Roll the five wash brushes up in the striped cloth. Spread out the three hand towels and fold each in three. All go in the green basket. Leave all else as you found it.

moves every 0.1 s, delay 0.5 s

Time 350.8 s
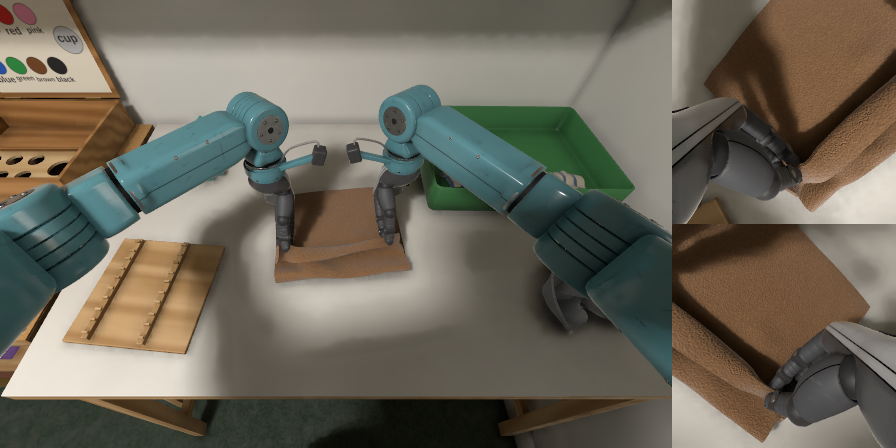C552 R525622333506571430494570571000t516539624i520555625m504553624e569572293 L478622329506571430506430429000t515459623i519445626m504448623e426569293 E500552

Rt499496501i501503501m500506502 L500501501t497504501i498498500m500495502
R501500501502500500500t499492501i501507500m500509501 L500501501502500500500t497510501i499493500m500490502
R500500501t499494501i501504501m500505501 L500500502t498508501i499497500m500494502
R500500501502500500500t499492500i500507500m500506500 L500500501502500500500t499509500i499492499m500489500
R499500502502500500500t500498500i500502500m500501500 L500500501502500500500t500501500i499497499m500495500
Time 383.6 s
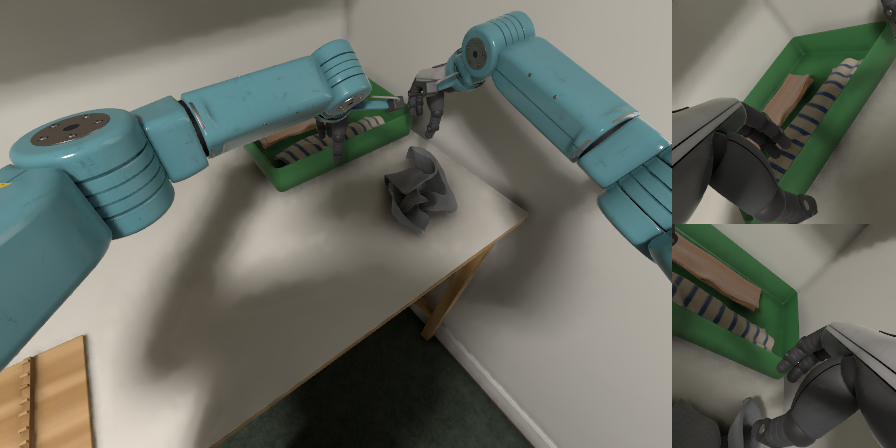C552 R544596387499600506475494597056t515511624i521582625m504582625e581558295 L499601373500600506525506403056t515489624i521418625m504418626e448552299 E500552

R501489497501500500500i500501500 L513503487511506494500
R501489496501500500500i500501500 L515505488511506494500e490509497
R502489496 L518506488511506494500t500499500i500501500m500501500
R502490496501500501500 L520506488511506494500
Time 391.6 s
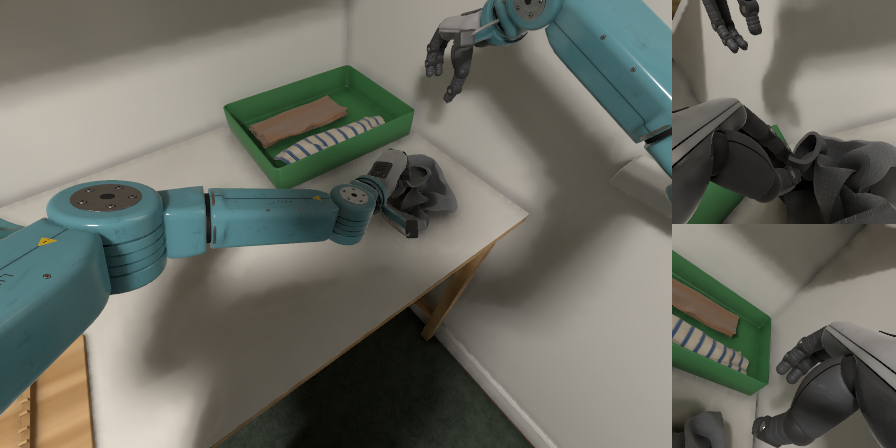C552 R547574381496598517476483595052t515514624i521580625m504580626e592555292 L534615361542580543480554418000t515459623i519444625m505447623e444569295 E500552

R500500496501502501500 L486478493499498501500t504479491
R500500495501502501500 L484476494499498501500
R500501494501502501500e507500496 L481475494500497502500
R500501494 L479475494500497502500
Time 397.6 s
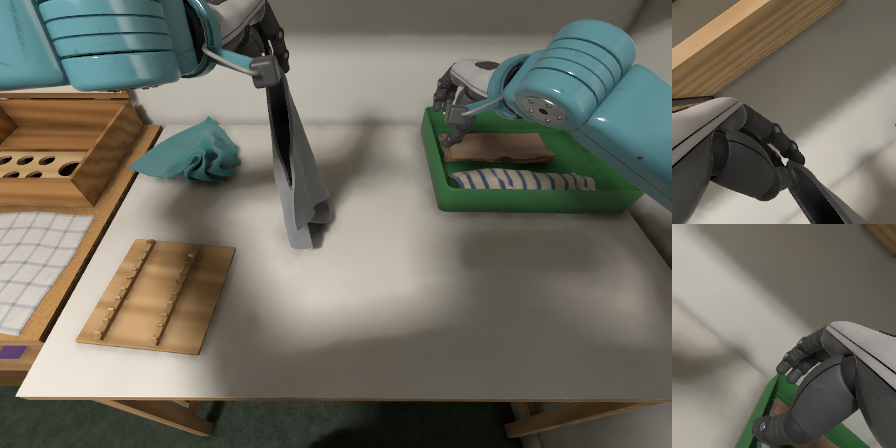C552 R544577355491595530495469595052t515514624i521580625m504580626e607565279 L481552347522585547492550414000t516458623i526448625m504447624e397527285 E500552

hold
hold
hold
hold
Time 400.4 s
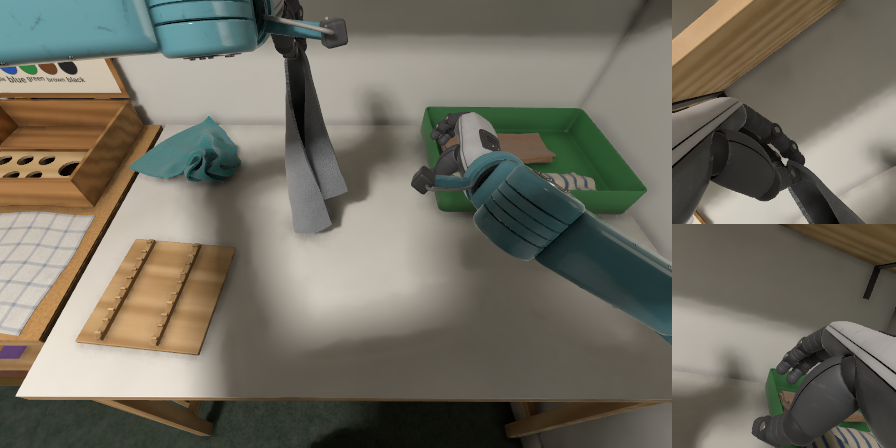C552 R538584343470575559543455579052t515514624i521580625m504580626e604586267 L487550356514585550508550414000t515458623i526448625m504447624e411525292 E500552

R490508493505506507500 L505501506500495500500
R489507493504507507500 L505500507500494500500
R488508494504507508500 L505500507500494500500
R488508494505507508500 L504500506501495500500
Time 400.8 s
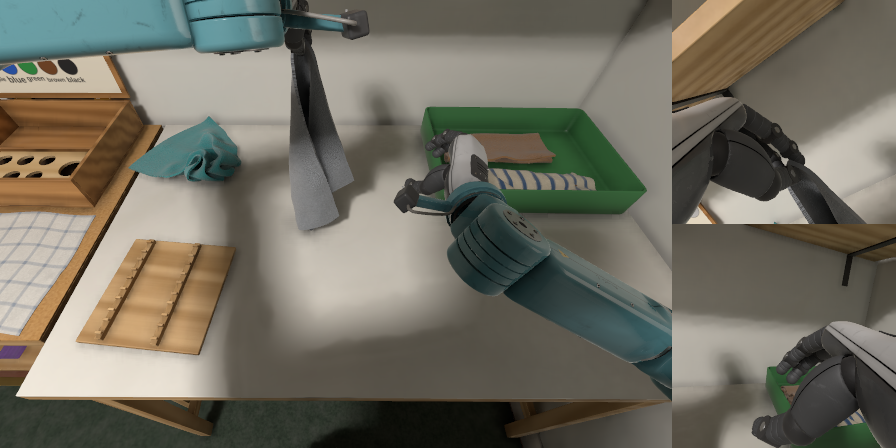C552 R534587340467566568557457570052t515514624i521580625m504580626e599592264 L489550359511585552515550415000t515458623i526448625m504447624e416525294 E500552

R488508494505506508500 L504500506501495500500e513496502
R487508494505506508500 L505500506500494499500
R487507495505506508500e480509496 L505500506500494499500
R486508495504506508500e479508497 L505501506500495500500
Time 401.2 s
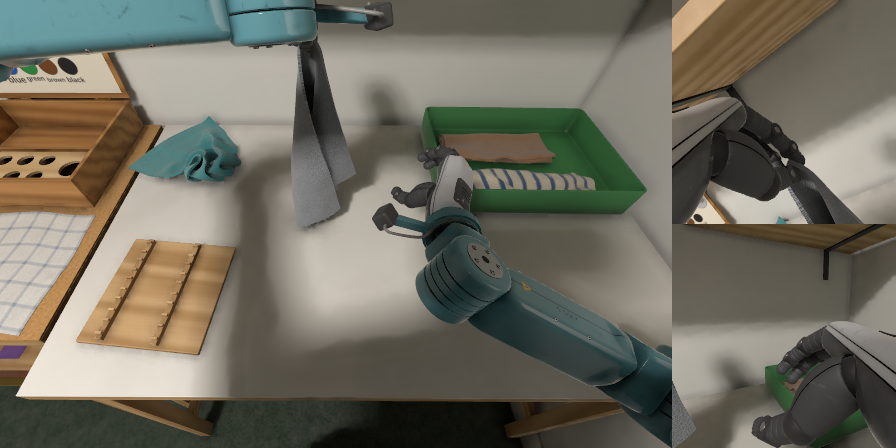C552 R530590338467557575568459561052t515514624i521580625m504580626e592599260 L491550362507585552522550416000t515458623i526448625m504447624e422525296 E500552

R485508495504507508500e478508496 L504501507500495500500
R486508495504506507500 L504500506500495500500
R491505497503504505500 L503500503
L502500501501499500500
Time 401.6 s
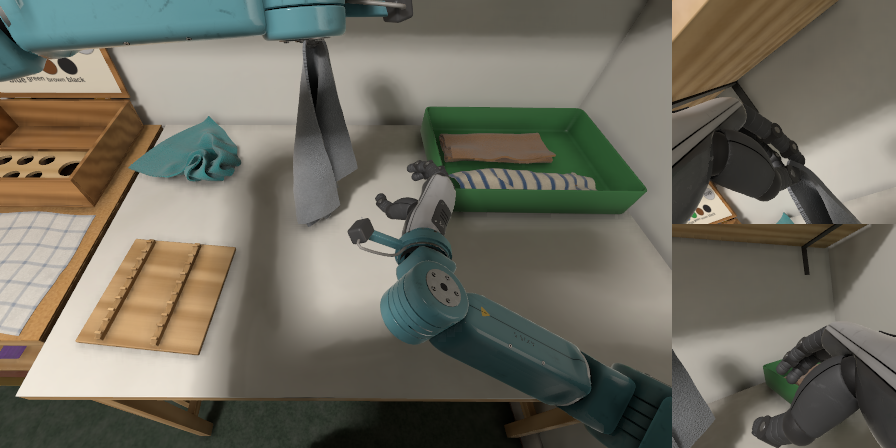C552 R525593335468548582578464551052t515514624i521580625m504580626e584605257 L492550365503585553529550418000t515458623i526448625m504446624e428524297 E500552

L500500500
hold
hold
hold
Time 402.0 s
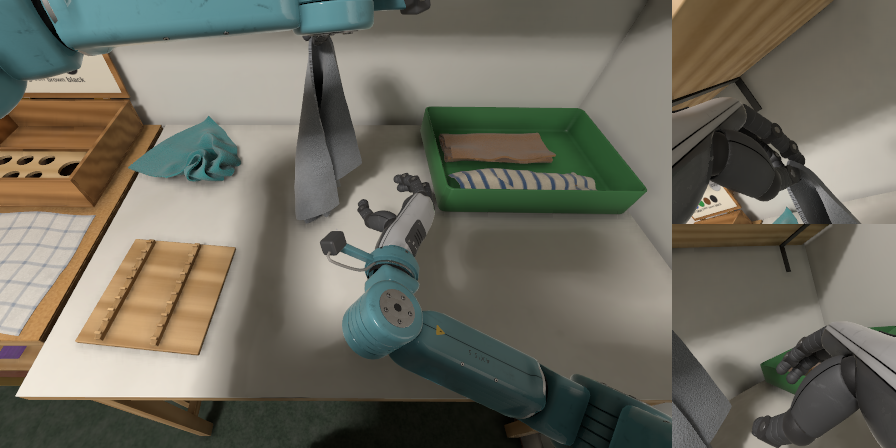C552 R519596333471539588586470541052t515514624i521580625m504580626e575608255 L494550368499585553535550421000t515458623i526448625m504446624e434524298 E500552

hold
hold
hold
hold
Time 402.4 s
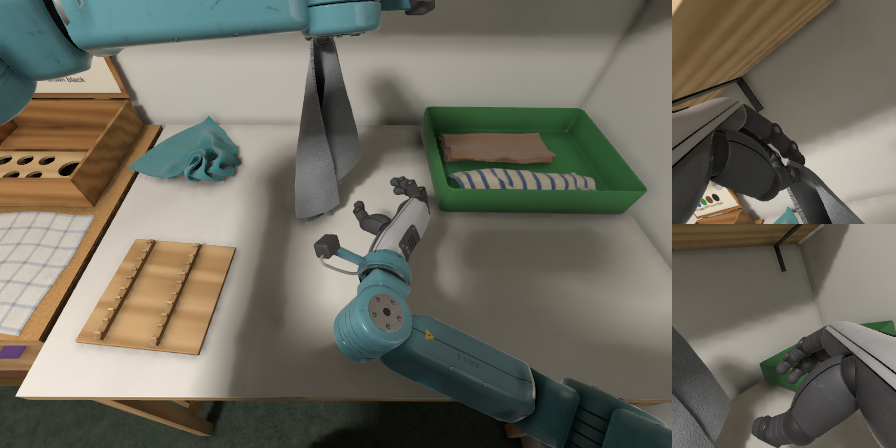C552 R518596333472537588587472540052t515514624i521580625m504580626e573608255 L495550368498584554536550422000t515458623i526448625m504446624e435524298 E500552

hold
hold
hold
hold
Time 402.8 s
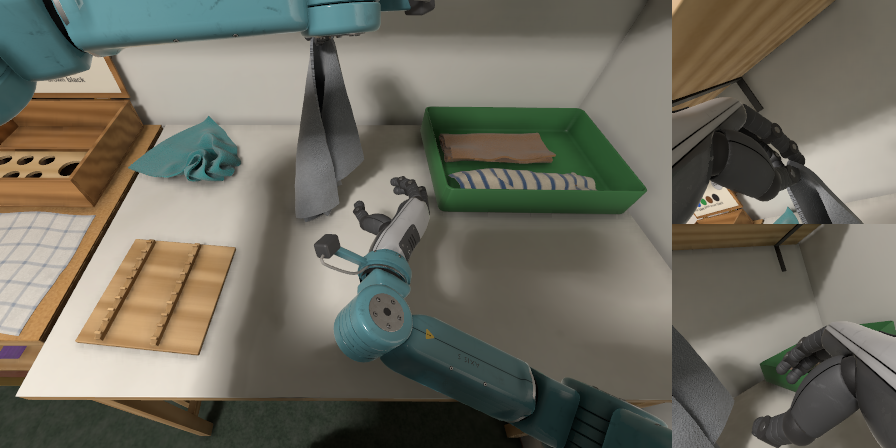C552 R518596333472537588587472540052t515514624i521580625m504580626e573608255 L495550368499584554536550422000t515458623i526448625m504446624e435524298 E500552

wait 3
R507500509498492500500
R513500518496484500500
R516499522495480500500
R514499521495480500500e547477507
R512498520495480500500e544473508 L499500500
R511499519495480500500e540472508
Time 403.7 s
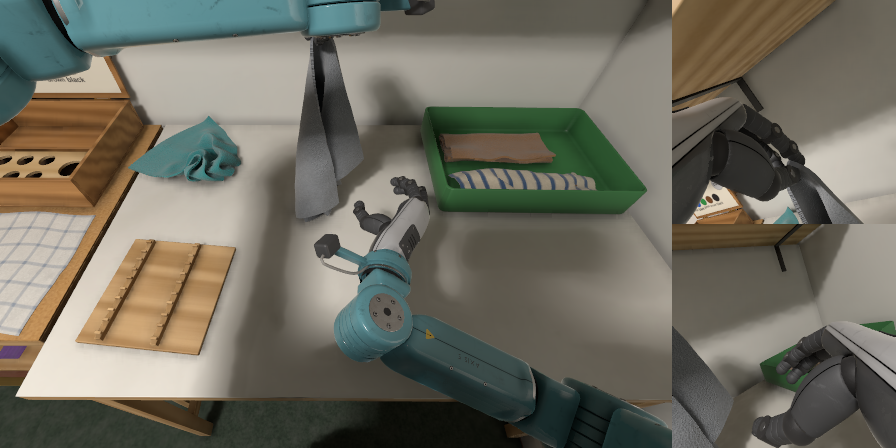C552 R518596333470538588587472541052t515514624i521580625m504580626e573608255 L495550368499584554536550422000t515458623i526448625m504446624e435524298 E500552

R510499519495480501500e536471508
R508499520495480501500e531469509
R507499520495480500500
R505499519495480500500
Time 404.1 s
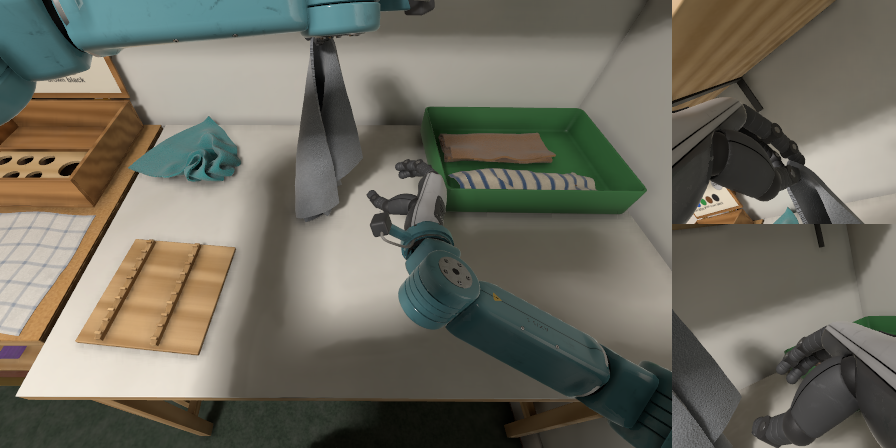C552 R523596342448543573571475565052t515514624i521580625m504580626e591602257 L495550368499584554536550422000t515458623i526448625m504446624e435524298 E500552

R503499518495481500500
R501499518496482500500
R499500518496483500500
R499500517496484500500
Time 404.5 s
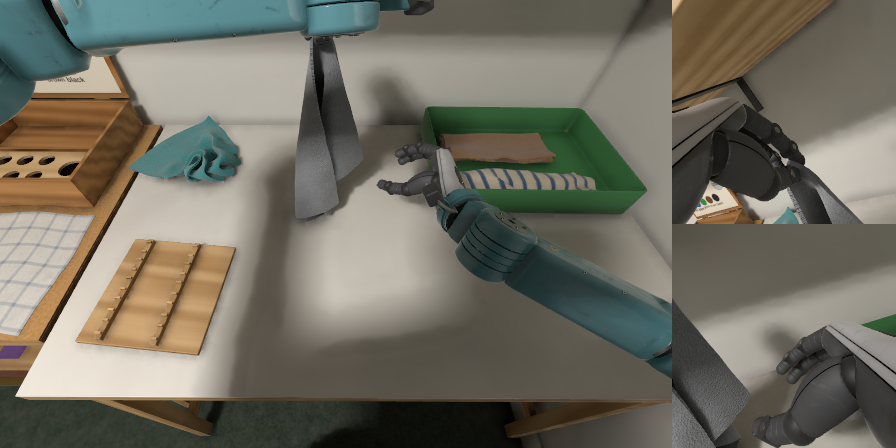C552 R526596350429548552549481585052t515514624i521580625m504580626e605589261 L494550368499584554536550422000t515458623i526448625m504446624e435524298 E500552

R499499514496487500500
R498499512497490501500
R497499510498491501500t500501500i500499500
R497500512498490500500
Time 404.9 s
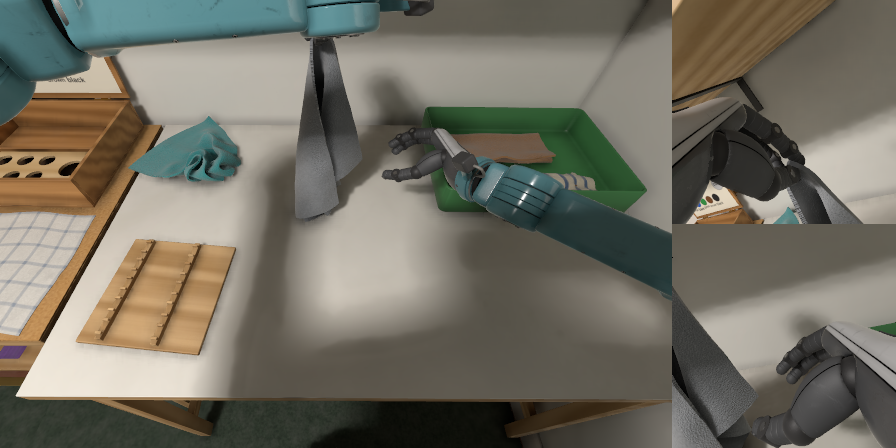C552 R526596356418550527524487596052t515514624i521580625m504580626e612576268 L494550368499584554536550422000t515458623i526448625m504446624e435524298 E500552

R499500514497489499500
R499498515497488499500e462464525
R495499514496486499500e460485521
R492501512496486499500e462500518
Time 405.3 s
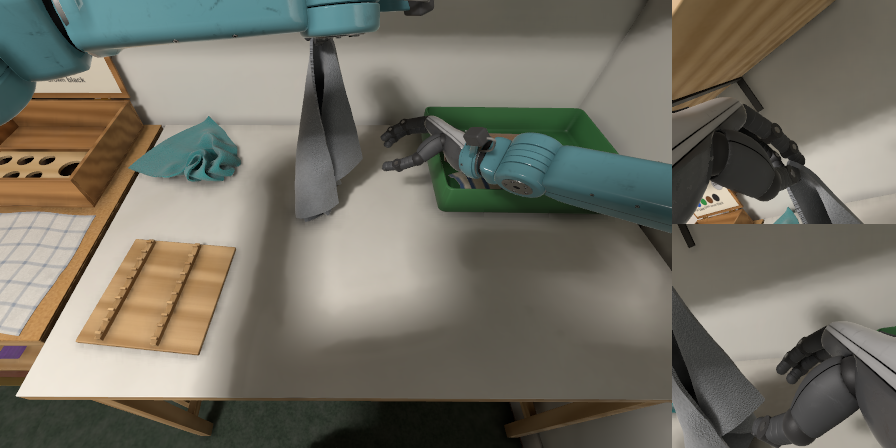C552 R525596361414550509506492599052t515514624i521580625m504580626e611558279 L494550368498584554536551422000t515458623i526448625m504446624e435524298 E500552

R494501507498491499500
hold
R500500500
hold
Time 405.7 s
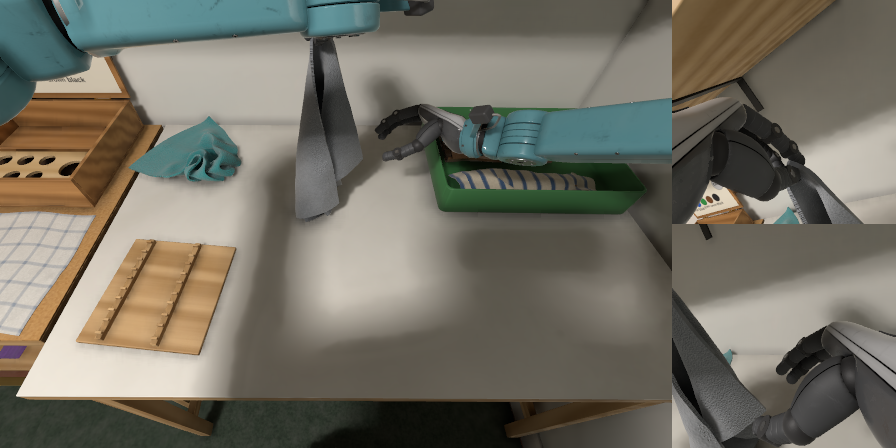C552 R524595367413550493489495599050t515514624i521579625m504580626e598538291 L494550368499584554536550422000t515458623i526448625m504446624e435524298 E500552

hold
hold
hold
hold
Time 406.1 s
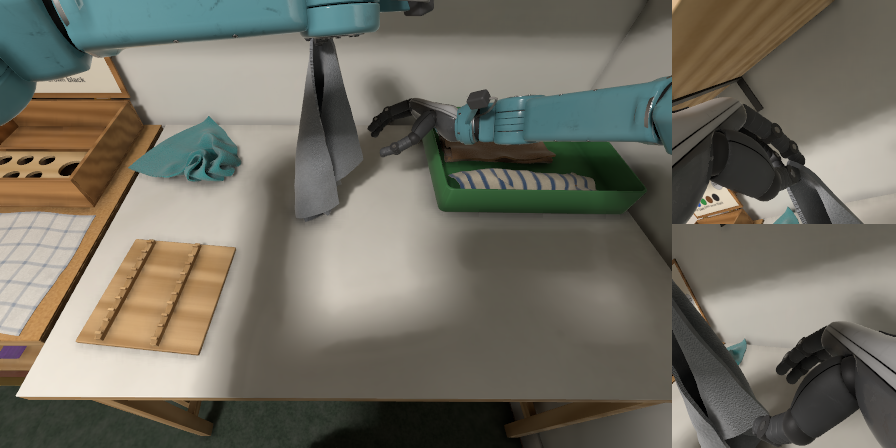C552 R522595369415550482478498598050t515514624i521579625m504580626e587538295 L494550368499584554536550422000t515458623i526448625m504446624e435524298 E500552

hold
hold
hold
hold
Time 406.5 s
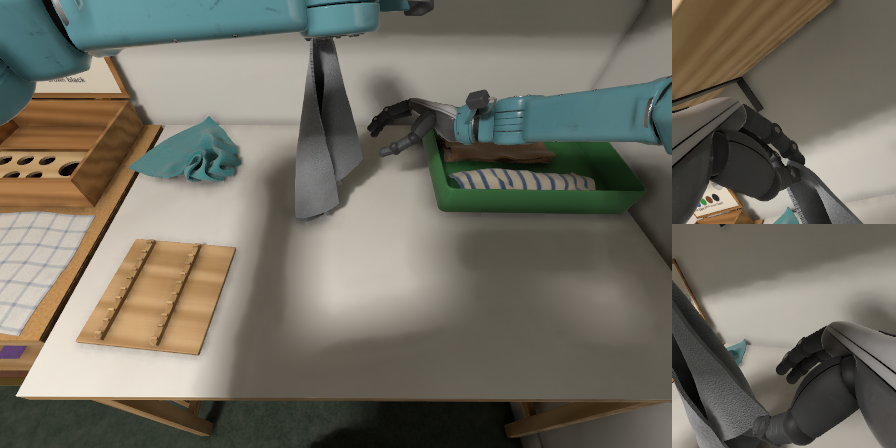C552 R522595369415550482478498598050t515514624i521579625m504580626e587538295 L494550368499584554536550422000t515458623i526448625m504446624e435524298 E500552

hold
R493504498m500499500
R485509496t500505500i500497500m500498500e499509501
R482511495t500502500i500498500e499513501
R483510496499500500500t500504500i500497500m500498500e498513501
R485508497t499500500i500499500
R487509497500500500500
R490506498m500499500
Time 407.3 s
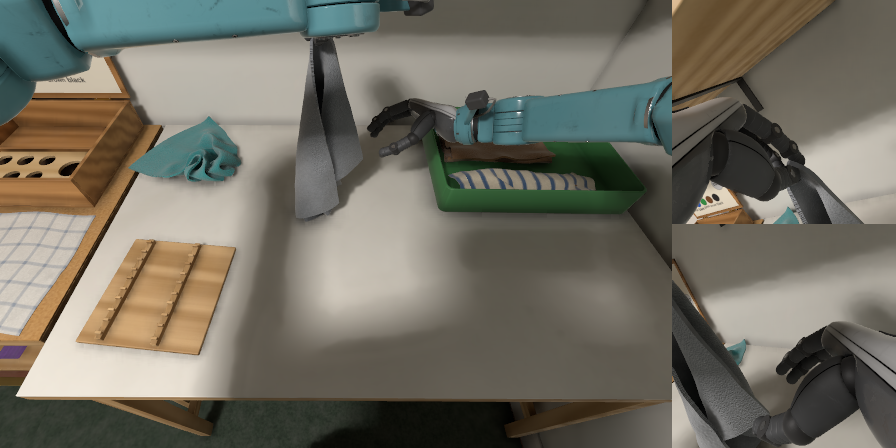C552 R521596369415550482478498598050t515514624i521579625m504580626e587539295 L494550368499584554536550422000t515458623i526448625m504446624e435524298 E500552

R493504498
hold
hold
R500500500t501500500
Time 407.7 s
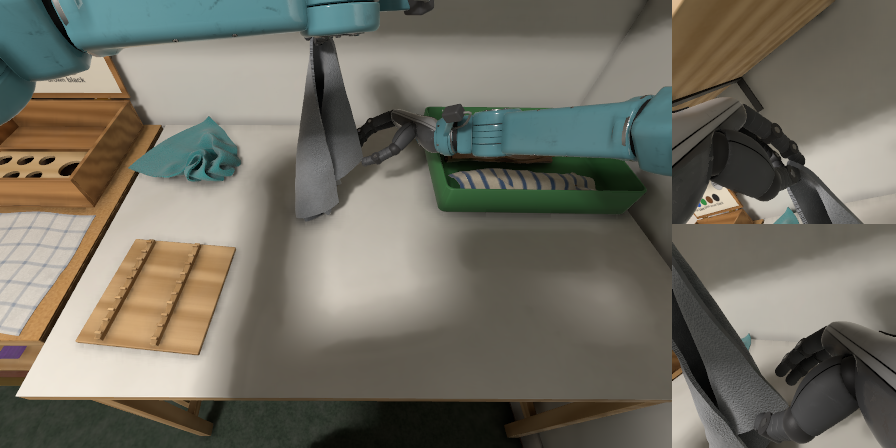C552 R513600367415550482478499598044t515518624i521577625m504578625e586543296 L494550368499584554536550422000t515458623i526448625m504446624e435524298 E500552

Rt501502500i500499500m500499500
Rt501509499i500495499m500497499
Rt500502500i500499500m500499500
Rt500509498i500494499m500496499
